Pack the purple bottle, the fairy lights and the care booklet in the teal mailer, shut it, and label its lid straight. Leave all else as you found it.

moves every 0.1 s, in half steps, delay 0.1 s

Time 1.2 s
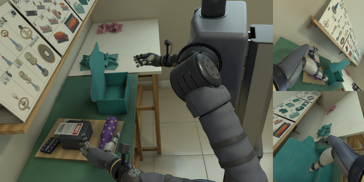C536 R488671558402515485486512598096t515488623i521606624m504606625r487607622l472604602e609665505 L458656406493511599600503506096t515512623i521394624m504394625r487393622l472396602e562652340

hold
B499500497
B496500490
B492500479
B488500469
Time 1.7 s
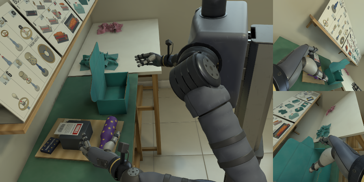C536 R490671559402515486488512599096t515488623i521606624m504606625r487607622l472604602e610665505 L458656408495511599600503505096t515512623i521394624m504394625r487393622l472396602e562652340

R506500501 L503498500 B485501459
B482501450
R503500500 L501500502 B479501442
L501500502 B476501436
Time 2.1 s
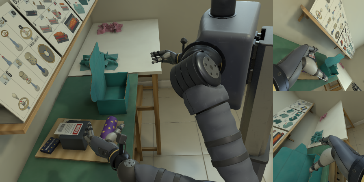C536 R513671565401515499501512599096t515488623i521606624m504606625r487607622l472604602e624665497 L461656420508511599600503492096t515512623i521394624m504394625r487393622l472396602e556652339

R503498500 B473502429
B471502424
B470502421
L500500500 B470502420
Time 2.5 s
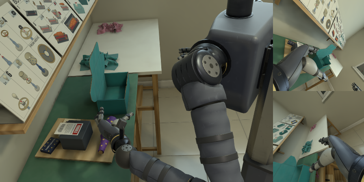C536 R553671569403515520522512597096t515488623i521606624m504606625r487607622l472604602e645665479 L470656438529511595596503470096t515512623i521394624m504394625r487393622l472396602e545652338

B470502418
B470502419
B470502421
B471502425
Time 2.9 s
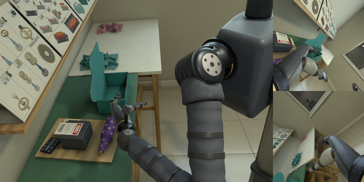C536 R596671563411515543545512589096t515488623i521606624m504606625r487607622l472604602e664665454 L485656456551511585586503448096t515512623i521394624m504394625r487393622l472396602e533652341

B473502429
B476502435
B479502443
B481501451
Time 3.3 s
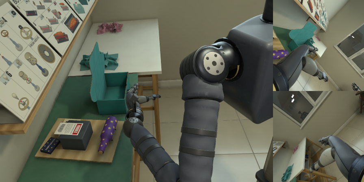C536 R631670550422515560562512577096t515488623i521606624m504606625r487607622l472604602e675665428 L500656468568511573573503432096t515512623i521394624m504394625r487393622l472396602e524652346

L497500500 B484501460
R497500500 B488501469
B492501479
L498502501 B496501489
